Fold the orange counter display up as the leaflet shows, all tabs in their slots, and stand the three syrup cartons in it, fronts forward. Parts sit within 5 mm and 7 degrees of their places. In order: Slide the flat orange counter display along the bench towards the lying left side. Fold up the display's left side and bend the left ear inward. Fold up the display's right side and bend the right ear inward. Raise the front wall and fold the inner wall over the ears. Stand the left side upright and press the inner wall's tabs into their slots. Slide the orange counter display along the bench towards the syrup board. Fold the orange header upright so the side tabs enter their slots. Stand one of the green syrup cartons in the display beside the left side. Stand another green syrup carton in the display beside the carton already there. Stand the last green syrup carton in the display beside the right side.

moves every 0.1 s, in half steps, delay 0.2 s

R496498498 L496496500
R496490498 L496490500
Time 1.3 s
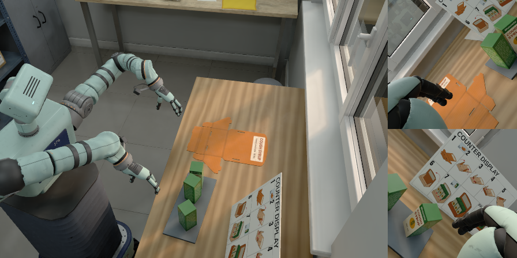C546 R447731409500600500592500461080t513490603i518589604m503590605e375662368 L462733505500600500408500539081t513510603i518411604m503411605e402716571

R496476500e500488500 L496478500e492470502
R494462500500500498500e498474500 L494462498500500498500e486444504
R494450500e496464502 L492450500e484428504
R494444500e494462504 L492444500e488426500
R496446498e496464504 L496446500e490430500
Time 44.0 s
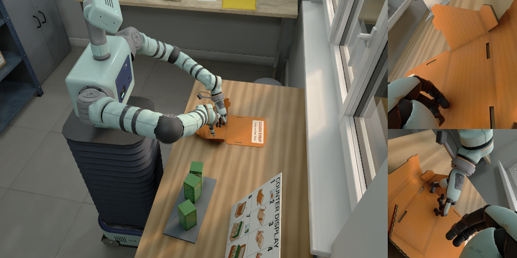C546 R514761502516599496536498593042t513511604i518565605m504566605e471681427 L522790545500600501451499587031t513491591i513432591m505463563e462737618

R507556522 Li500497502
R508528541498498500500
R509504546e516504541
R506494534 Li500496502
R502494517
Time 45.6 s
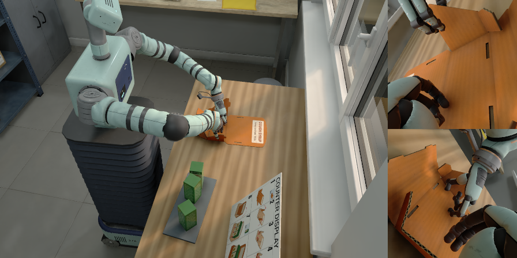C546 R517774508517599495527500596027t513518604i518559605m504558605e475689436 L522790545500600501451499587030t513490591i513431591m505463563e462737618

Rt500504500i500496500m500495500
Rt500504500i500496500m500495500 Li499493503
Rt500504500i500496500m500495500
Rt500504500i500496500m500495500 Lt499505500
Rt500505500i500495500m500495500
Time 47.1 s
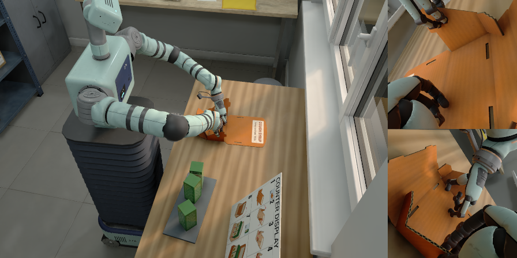C546 R517774508517598495527500596000t513531604i518541604m503543605e475689436 L522790545500600501451499587031t512490591i513431591m505463563e462737618

Lt500507499
hold
R500502498
R500508500
R502510500 L497512503
L499498504t501507498
L500474502
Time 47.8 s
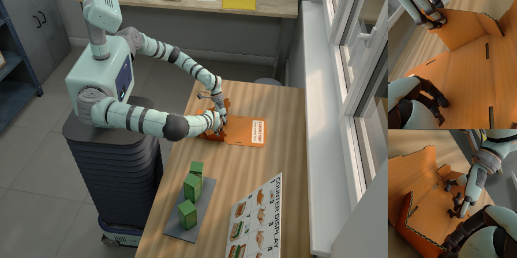C546 R517774509517598496527499596000t513532604i517541604m503543605e475690436 L522790545500600501451499587031t512490591i513430591m505463563e462737617

R500510498 L502442500t501499499i500496501
L491422496499492498500t501496499i501504499
Ri498482490 L467424485491476494500t500495499i501506498
L446440478486462490500i500506499e459520522
L431460472485452488500t500499500i500503499e443550506
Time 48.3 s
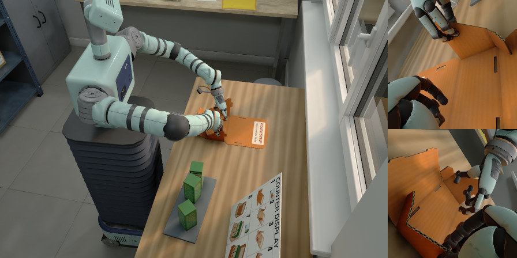C546 R518774509517598496527500596000t513531604i517541603m503542605e475690437 L521779545500600501449499586038t513494591i512424593m505463563e463732621

L418478473485446486500e426570489
L406496482488446489500e409582477
L405518492493452494500
L420542498499464498500
L446560501500476500500
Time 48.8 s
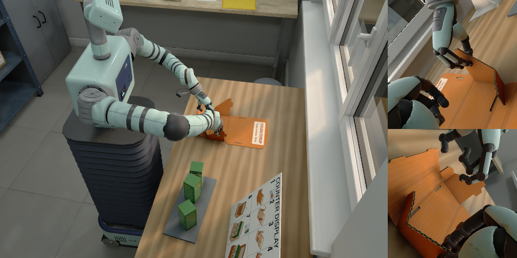C546 R518774509517598496527500596000t513532604i518541604m503542605e475690437 L501770539513599491418516555032t513491591i513430591m505463563e446746622

L477570500
L503562497
Ri498482489m501484490 L520536495
L526510494e524498496
L524492496e526496496
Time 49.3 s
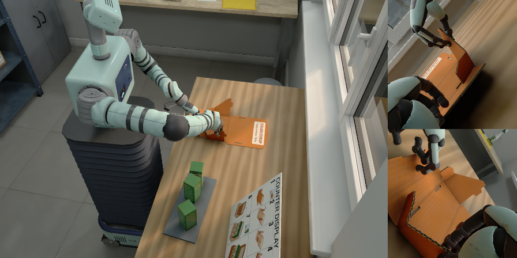C546 R517774509517598496527499596000t513532604i518541604m503542605e475690437 L490786539516598493409517538032t513491591i513430591m505463562e429755617

L517480496e520496495
L514466495e518496494
R500508502 L516456494e525496492
R500508508 L526450494
R501508513 L539450493
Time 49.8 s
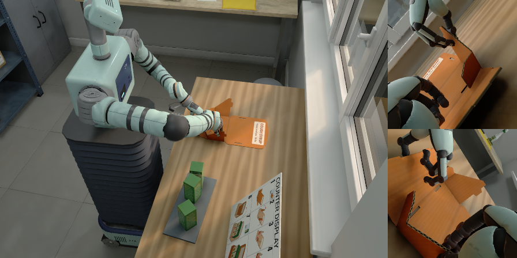C546 R518774509517598496527499596000t513532604i518541604m504542605e475690437 L496785538516599493409517539032t513491591i513430591m505463563e435755616

R502508517 L548454490
R503510519 L552466489
R502512517 L556478490
R501514511 L554488491t499499499
Rt506534480i498481488m500487493 L546496491
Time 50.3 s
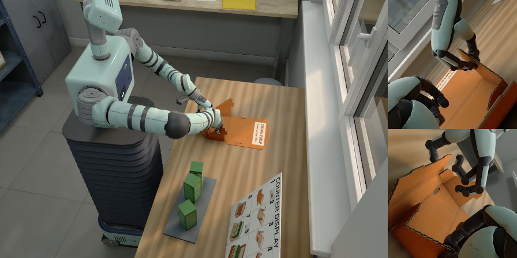C546 R518774512517598495527500596000t513532603i517541604m504541605e476690440 L507771535515599493409517539033t513492591i513430591m505463563e446752611

L537502493t499498499
L533510494
L530516495
L526522496
L517524496
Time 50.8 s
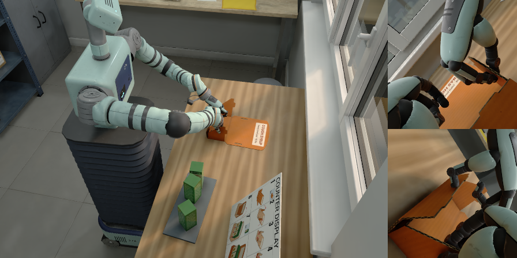C546 R519774514517598495527500596000t513532603i518541604m504541605e476690441 L518771533515599493409517539031t513491591i513430591m505463563e454750607

L511526499t500501500
L504524501
hold
Lt501503501
Lt501504501
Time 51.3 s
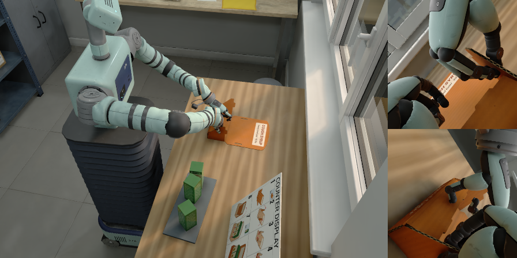C546 R519774514517598495527500596000t513532603i518541604m504541605e476690441 L523776532515599493409517539029t512489590i513430591m505463563e455750606

Lt501505501
R498510501t503521491i499489494m500493496 L505508503500510498500
R498502501t500502500i500499500m500499500 L514508503500530500500t501506500
R500498502t500499500i500501500m500501500 L515508504498542500500t501505500e532452543
R500498502t500499500i501501500m500501500 L507504506499546498500t499504500e530448543
R498492501t500499499i500502499m500502499 L497502505498548500500t498501500e524452535
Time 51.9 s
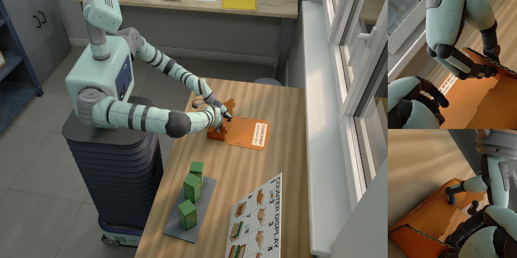C546 R518774514517598495527500596000t512531604i517542604m505542605e476690441 L524777532514599492414516548032t515491591i513430591m505463563e458747608

R496476501t500498500i500502500m500503500 L493502502498548500500t497501499
R496456501502502499500t500492500i500510500m500510499 L491500502498544500500t497500499
R493434502502508499500t500487500i500516501m500516500 L491500502500538500500
R488440507504520501500t500488500i500516501m499515500 L494500500500526500500t498499499
R480476513510536502500t500493500m499511500e493518478 L496500501498512500500
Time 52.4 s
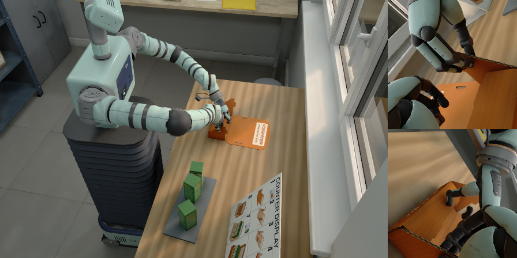C546 R519769514517598496528500596006t512527604i518546604m505547605e476686440 L524777533510599486441517579034t513493591i513430591m505463563e465734617

R477502517515550500500t500498501i500505501 Lt500499499
R479510517517558498500 L498502500500502500500
R479512517517558498500
R479512519517558498500
R479512519517560498500 L496500499
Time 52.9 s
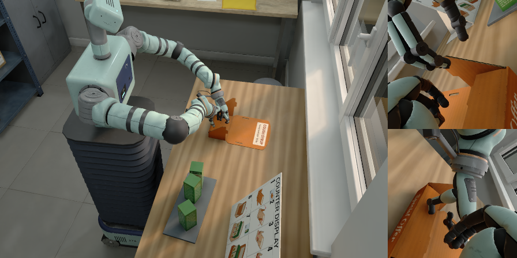C546 R514763518515599499560492579034t512516605i518562605m504563605e474693434 L524777533509599485451517585032t512491591i513430591m505463563e467731618

R476514521517560498500
R479522519513554497500e492568539 Lt501501500
R485540517510544494500e489564543
R491550512506532491500e484562539
R496544507504522493500e484548529
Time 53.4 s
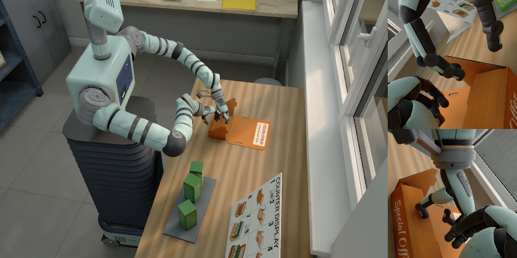C546 R509767523517598505590482539033t512516605i518562606m504563605e471714440 L524777533508599485451517586031t512491591i513430591m505463563e467731618

R497532503501512494500 L496496499500502500500
R498516501 L497482503500506500500
R496506499500502500500m500500501 L499464512500512500500
L507448531505528497500
L517444554509542496500t500499500
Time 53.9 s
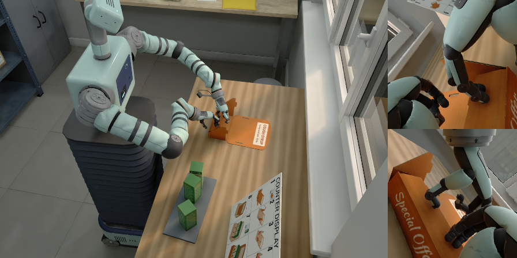C546 R508777526524597504595475517034t512516605i518563606m504563604e468725447 L524777533508599485452517586032t513491591i513430591m505463563e467730619

Rm500498501 L527456571516552496500
Ri500500499 L531470580518558492500
L530478582517558492500
Rm500498502 L525496572516552494500
L517530548511534497500
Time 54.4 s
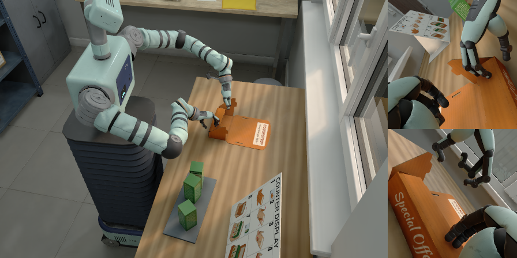C546 R508777526525597504595475516034t512516605i518562605m503563605e468726447 L529765549508599492491508599031t513491591i513430591m505463563e472717623

Ri500500501 L507554522507516498500
L502552509
L500536502
L498518500
L499502498500500500500
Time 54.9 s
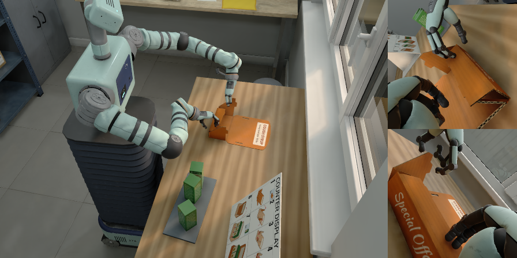C546 R508777526525597504595474516034t512516605i518563606m503563606e468726447 L534773561510599498518500598031t513490591i513430591m505463563e474719619

hold
hold
Rm501498500 L498498500
Li500501500
L502496499500502500500t501496499i501505500
L509492498500504500500
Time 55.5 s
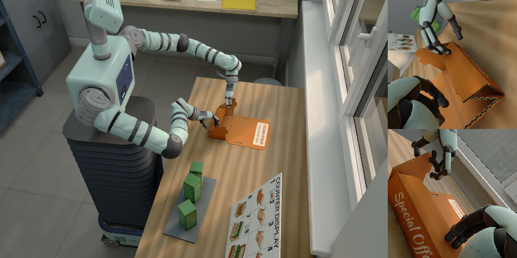C546 R508777526525597504595474516034t512516605i518563606m503563606e468726447 L534776561510599498518500598031t513490591i513430591m505463563e473720619

L508490494t501495500i501505500
L501492488t500496500i500505500
L495492486i500505500
Rm500498500 L493492486t499502500i500505500
L493492486i501505500
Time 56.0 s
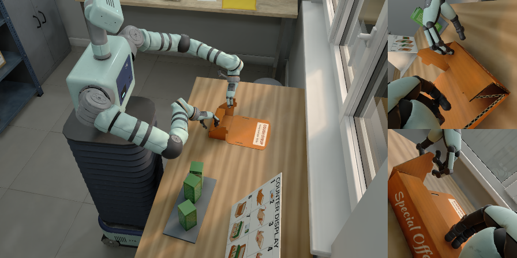C546 R509777526525597504595475516034t512516605i518563606m504563605e468726447 L535775559510599498520500598023t514485590i514437591m505463563e475720617

L494494484t500503500i501505500
L493494486i500505500
L495494486i500505500
L495496488i500505500
Rm500497500 L494496490i501505500
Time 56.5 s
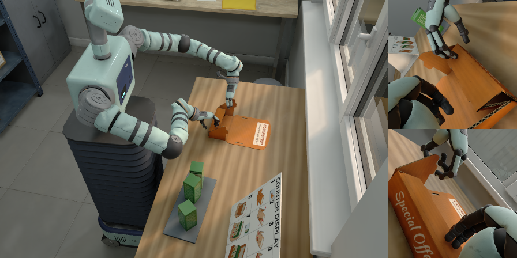C546 R508778526525597504595475516034t512516605i518563606m503563605e468726447 L534774556510599498519500598022t513488591i515444591m505463563e475720616

L496496493i501505500
L498498493i501505500
L498498493i500505500
L496496493i500505500
Li501505500
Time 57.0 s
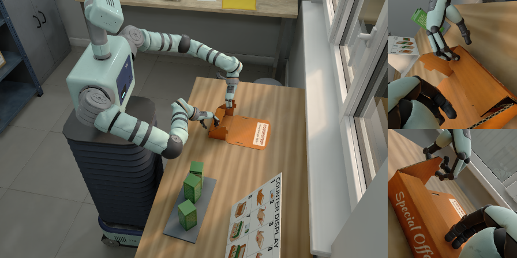C546 R508778526525597504595475516034t512516605i518563606m503563605e468726447 L533773554510599498520500598018t513488590i516451592m505463563e476720616

L497498497t500497500i501502499
L497500495t501489498i502507494m500500498
L497504495t502481495i503513489m500500497
L497506495t502479493i503515487
L497506497t501485495i502509493m500500497
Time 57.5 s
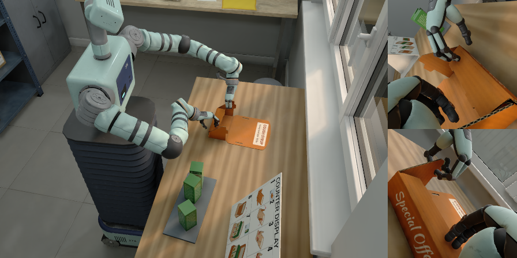C546 R508778526525597504596475516034t512516605i518563606m503563605e468726447 L533774553510599498519500598008t514482590i517460588m505463562e476720615

L497504497t502480492i503514492m500500497
Li503515490
Lt503481490i504516488m500500497
Lt503481488
hold
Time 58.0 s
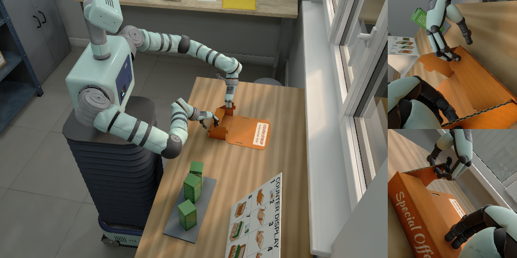C546 R508778526525597504595475516034t512516605i518563606m503563605e468726447 L533774553511599498519500598000t514475591i517463588m505463558e476721615

Rt500502500i500497500m500496500 Li504516486m500500498
R502500499500500502500t500504499i500497499m500498499
R508502502500502502500t501510498i500493499m500496499
R509502504500504502500t501515497i500490498m500495499
R509502504500504502500t501513497m500496499 Lm500500498
R509504504499504504500t500494501i500503501m500501501
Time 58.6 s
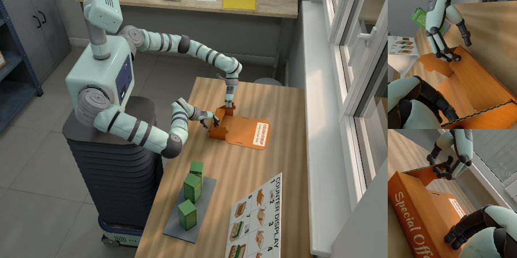C546 R509778526525597504596475515029t512519604i518560605m503561605e468726448 L533774553511599498519500598000t514474591i517463588m505462556e476720615

R508508502500504506500t499490502i501506501m500502501 L499512498
R506514500499506510500t500489502i501508502
R507516498498508514500t500494501i501508501
R505514497498508514500t500499500i500506501
R502512499498508514500
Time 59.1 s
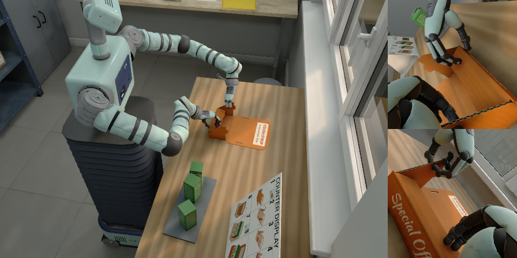C546 R511779527521598502597479510026t513519605i518558605m503559605e468726451 L533774553511599498519500598000t514474591i517463588m505462555e476720615

R502512499498510514500i500499500
R502512499500512515500t500501500i500497500
R500514498500514515500t500501500e502500515
R500514498500516515500i500497500m500500501
R500512498500518515500
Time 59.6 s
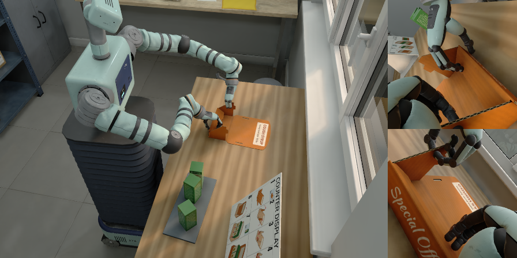C546 R512782527510600500600490500030t513518605i518562606m503560605e468727454 L533774553511599498519500598000t514474591i517463588m505462555e476720615

R499512498501520513500i500496499
R499514498501524511500m500499500
R499512498501524511500
R499510498502520509500i499497500m500499500
R498506500503512505500
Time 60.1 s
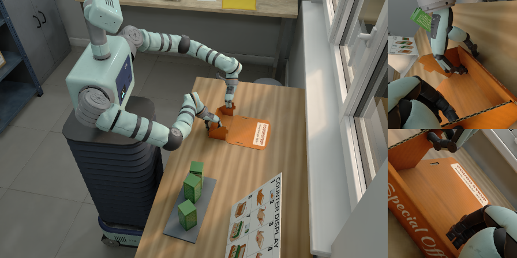C546 R512785527499600500598501482029t513519605i518560605m503560606e467729460 L533774553511599498519500598000t514474591i517463588m505462555e476721615

R498504500501506502500
hold
R497502497m500499500
hold
hold
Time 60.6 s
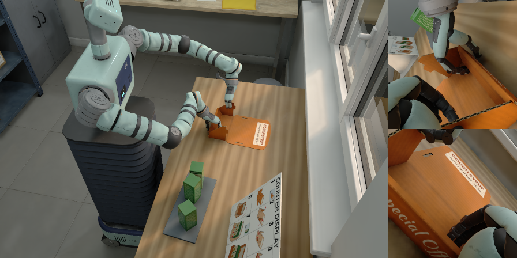C546 R512786527496600501596505471028t513519605i517559605m503560605e466730463 L533774553511599498519500598000t514474591i517463588m505461555e476721615

Rt500501500
Rt500505500i500499500
hold
Rt500505500i501500500
Rt500505500
Rt500507498i500495499m500497499
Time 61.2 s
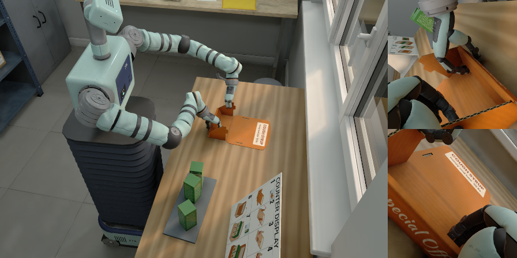C546 R511786527496600501596505471025t513522605i518559605m503560605e466730463 L533774553511599498519500598000t514474591i517463588m505462555e476721615

Rt500506498i499494499
hold
Rt500507498i499493499m500496499
R499502498t501508498
Rt501510497i500493498
hold
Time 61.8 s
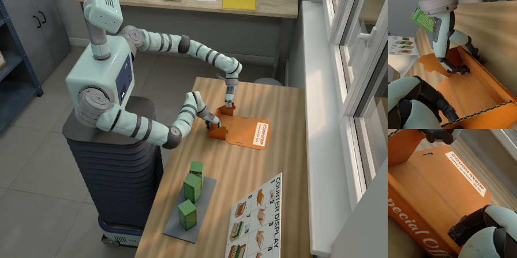C546 R511786527496600502596505471022t513524604i518558605m503559605e466730463 L533774553511599498519500598000t514474591i517463588m505462555e476721615

Rt501512497i500492498m500496499
hold
Rt501513496i499491498m500495499
Rt501514496i499490498
Rt502515495i499489497
Rt502516494i500489497m500494498
Rt502518494i500488497
hold
Rt502519493i499488496m500494498
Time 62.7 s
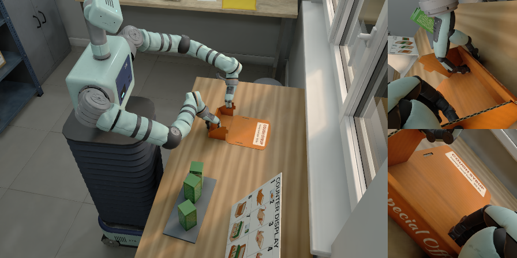C546 R511786527496600501596505471019t513525604i518557605m503558605e466731463 L533774553511599498519500598000t514474591i517463588m505461555e476721615

Rt502520492i499487496
Rt502521492
R500500498499498498500t503522491i499486496m500494498
R499500498498498491500
R499500498497500487500t503524490i499485495m501493498
R499500498495500486500
R498500500494500484500t503524490i500483494m501491497
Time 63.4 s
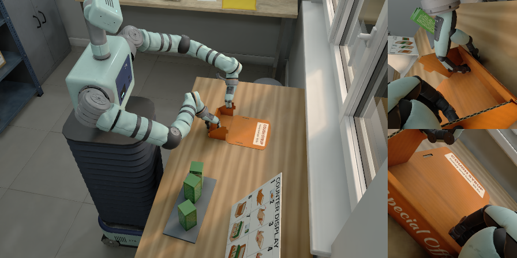C546 R511786527499600501596501472017t513526604i517556605m503557605e466731463 L533774553511599498519500598000t514474591i517463588m505462555e476721615

R496500499493500480500t504525489i500482493e498502508
R496500499493500478500
R498500500493500478500t504526489i499481493m500490496
R498500500493500478500
R498500500493500478500t505527487i499480492
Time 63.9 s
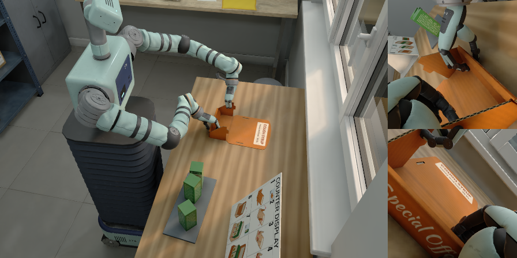C546 R511786527517598495594483472015t512528603i518556605m504557605e465732464 L533774553511599498519500598000t514474591i517463588m505462555e476720615

R498500500493500478500i500479491m500489495
R496500499493500478500
R496500499493500480500t506528486i501477491m500488495
R498500500492500482500
R500500500496500484500t505528486i497476490m500487495
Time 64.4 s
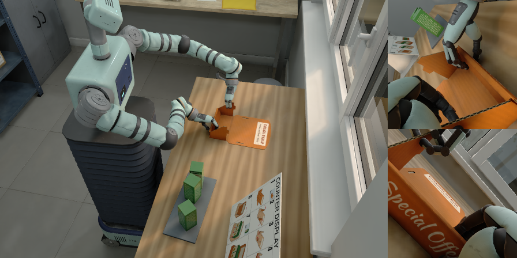C546 R510786527536593489589462473014t512530602i518556605m504557605e462736466 L533774553511599498519500598000t514474591i517463588m505462555e476721615

R500502502498498491500t505529484i492477489
R502500500499498496500
R500500498e503494503
hold
R502500500
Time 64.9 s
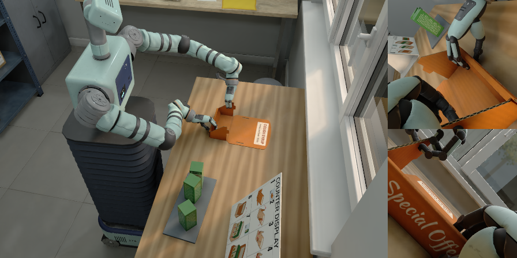C546 R510786527546588486584452475012t513531602i522555605m503556605e460738468 L533774553511599498519500598000t514474591i517463588m505462555e476721615

Rt505528485i493476488m500488493
hold
hold
Rt507527485m501488494
R503500497502500507500t504515495i498487496m501494498
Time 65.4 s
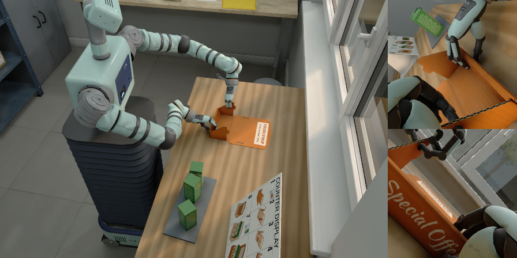C546 R510786527546588487584452475011t512531602i521554605m503556605e461737468 L533774553511599498519500598000t514474591i517463588m505462555e476720615

R505498497505500522500t501500500i501500500m500500501
R507498496508500533500t500499500i501501500m500501500
R507500496511500536500t500499500i501502500m500502500
R507500496511500536500t500499500i500502500m500503500e518478486
R507500498511500536500t500498500i500502500m500503500
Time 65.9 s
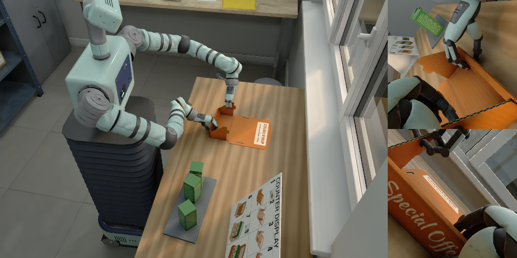C546 R510786527537592489589462474013t512530603i521555605m503556605e462735466 L533774553511599498519500598000t514474591i517463588m505462555e476720615

R507498498511500536500t500497500i500503500m500504500
R505498495511500536500
R503498497508500527500t501498499
R500500498t501500500i500501500
R500502498501500502500
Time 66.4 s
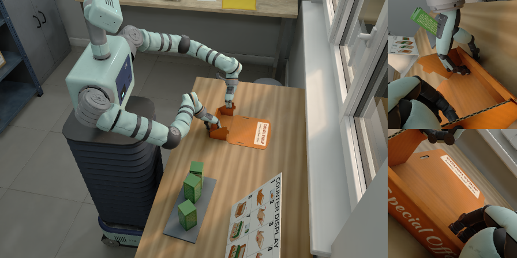C546 R511786527501600500596499471023t512525603i521561605m503562605e466731463 L533774553511599498519500598000t514474591i517463588m505462555e476720615

Rt500501500m499499500
hold
Rt500499502i496501501m500496501
Rm501501501
hold
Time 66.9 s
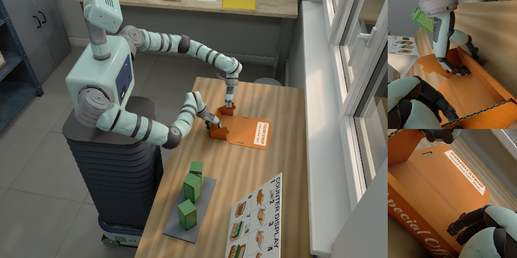C546 R511786527495600501596505471023t513525603i521561605m502562605e466730463 L533774553511599498519500598000t514474591i517463588m505462555e476720615

Rt500503501i499501500
Rt500504500m500501500
Rt500505500
Rt500502499i500499500m500499500
Rt502515495i499489498m500494499
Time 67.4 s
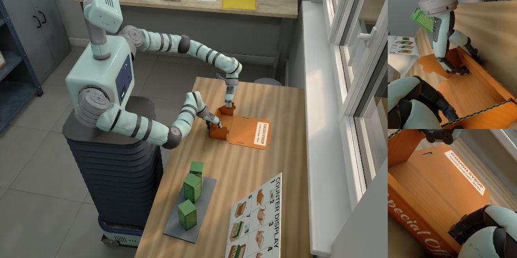C546 R511786527496600501596505472023t512526605i518562605m503563605e466730463 L533774553511599498519500598000t514474591i517463588m505462555e476720615

Rt504528487i499480494m500489497
Rt505536479i499474490m501486495
Rt505534480i499479492
Rt505534480i499479492
Rt506531482i500481493
Ri501482493m500492498
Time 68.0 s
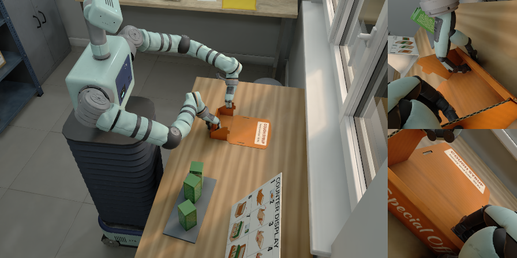C546 R511787527495600501596505471010t512532603i517554603m504556604e466730463 L533774552511599498519500598000t514474591i517463588m505462554e476720615

Rt507528483i501482493m500492498
R501498502
hold
Rt507529482i500481492m500491497
hold
R500500502t506526485i500484493m500493497 L498508500t501489495i502509494
R500504502t506524487i500486494m499494497 L500500500t500499500i500501500
R500506502t506522489i501487495m499495498 L500496500t500501500i500499500
Rt506521489i501489496 L500496498t500502499
